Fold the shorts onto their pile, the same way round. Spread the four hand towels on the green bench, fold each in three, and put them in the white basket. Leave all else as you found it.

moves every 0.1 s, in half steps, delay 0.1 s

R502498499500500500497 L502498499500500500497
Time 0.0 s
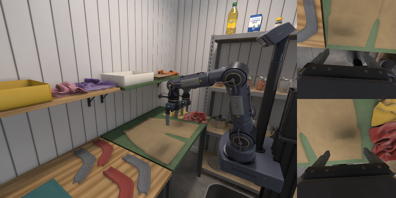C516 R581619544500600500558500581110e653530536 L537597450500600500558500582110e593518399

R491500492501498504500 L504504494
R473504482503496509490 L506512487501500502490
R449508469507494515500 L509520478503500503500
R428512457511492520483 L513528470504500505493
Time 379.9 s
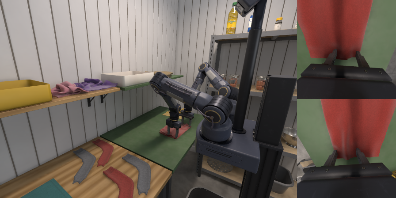C516 R585647539497600502425497566060e624522558 L547647495497600502575504434060e515534449

R502502499502500499490 L501504497500500500490
R501502497502500499490 L503504495500500500490
R501504497500500500490 L503506495500500500490
R501504497501500502490 L501506496500502500490
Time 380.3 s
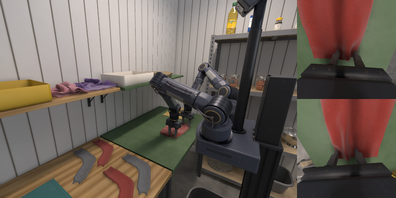C516 R585647539497600502425496566050e623522558 L547647496497600503576504435041e515534450

R501502497501500502490 L501504496500500500490
R503504497503500501490 L501504496501500502490
R502504499503500501490 L503506495501500502490
R504504499503500501490 L503506495501500502490
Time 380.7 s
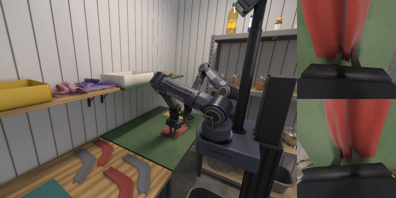C516 R585647539496600503425495566032e623522558 L547647496496600504575506434026e516533450

R502504499501500502490 L501506496501500502490
R503504497503502503490 L501506496503500503490
R501504497503500503490 L501506496504500505491
R501504497503500503491 L500506494501500504492
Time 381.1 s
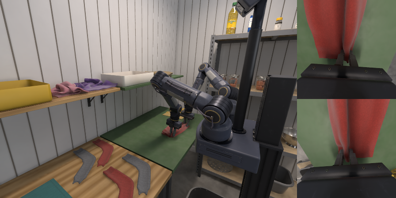C516 R585647539494600505425492566018e624522558 L547647496494600506575508435015e517532450

R501504497501500502492 L500506494501500502492
R501504497500500500492 L500506494500500500493
R502502499500500500492 L500506494498500501493
L500506494497500499493
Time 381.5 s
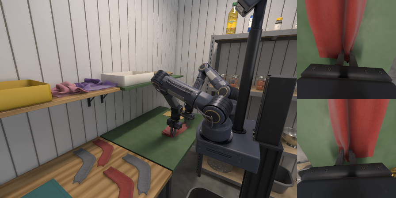C516 R585647539492600506425490566014e624522558 L547647496492599508575511435014e517531451

R501504497
hold
hold
R496484501503500501500 L497486497501500504500
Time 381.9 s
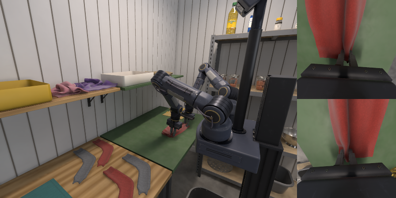C516 R585647539492599506425490566014e624523559 L547647496492599507575510435014e517531451

R493462504506500504500 L492464501504500507500
R487432504510500509500 L487434504506500511500
R482410504513500513500 L485414505508500512500
R482400502513500513500 L485402501511500513500
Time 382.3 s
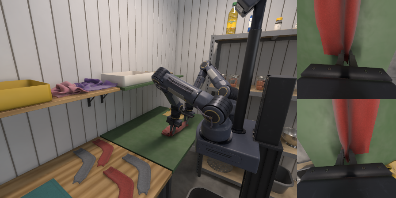C516 R583638540488599511426484565013e628511553 L545638497487599510574516435013e520521447

R480400498511498513500 L484402497511498513500e516430453
R478402492511498513500 L482402491511498513500e516432446
R475402489510496511500 L480402486511496513500e517434439
R474404486510496511500 L480404479510496511500
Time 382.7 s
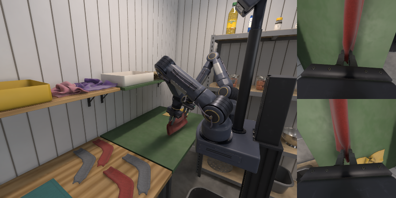C516 R580620540480596518427473563013e634499543 L542620496479596517573527437013e522510439

R474410486508496510500 L480412479508496510500
R484442489 L487442486
R494478496
hold
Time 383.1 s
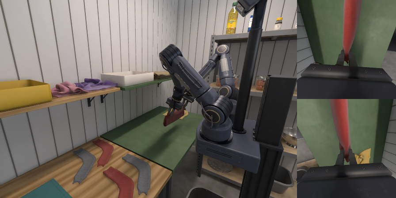C516 R575602537473594522428465560013e642488530 L539602492473594521573535440013e527499426

L500500500501500502500
hold
R501498497503500501500
hold
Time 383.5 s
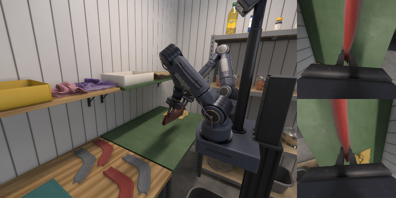C516 R575602538473594522428466560013e642488530 L538603493472594521572535440013e527498426

hold
hold
hold
hold
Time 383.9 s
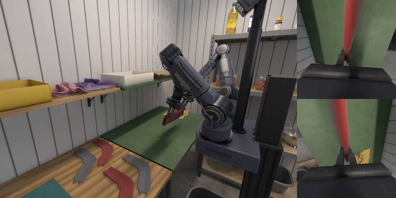C516 R575602538473594523428465559013e642488530 L538603493472594521572535440013e527498426

hold
hold
hold
hold
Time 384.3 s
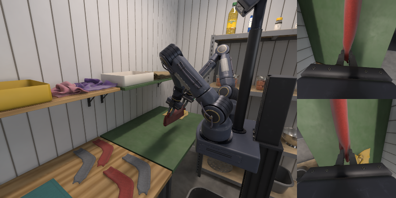C516 R575602538473594523428465560013e642488530 L538603493472594521572535440013e527498426

hold
hold
hold
hold
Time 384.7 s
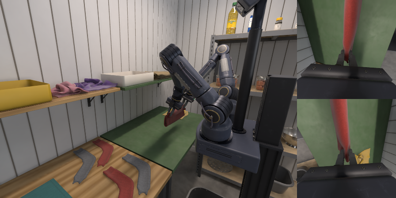C516 R575602538473594523428465560013e642488530 L538603493472594521572535440013e527498426

hold
hold
hold
R492480490 L492480490503500501500
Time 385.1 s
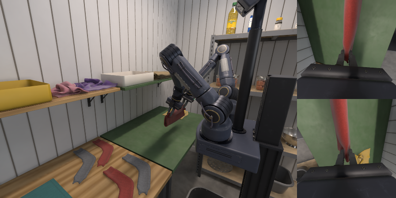C516 R575602538473594523428465560013e642488530 L538603493472594521572535440013e527498426

R483460480503498503500 L485460480503498503500
R471436470504498505500 L475436468504498505500
R463418464504498505500 L466418463504498505500
R457408462504496505500 L461408458506498504500
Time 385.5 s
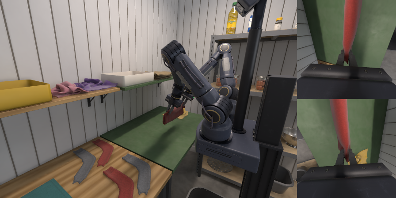C516 R571595535471593524428463559013e644486526 L535595490471593522572537442013e529494418

R457408460504496507500 L461408458506498506500
R457410462504496507500 L461410460506496506500
R456410464504496507500 L461410460504496507500
R457412466504496507500 L462410462504498507500
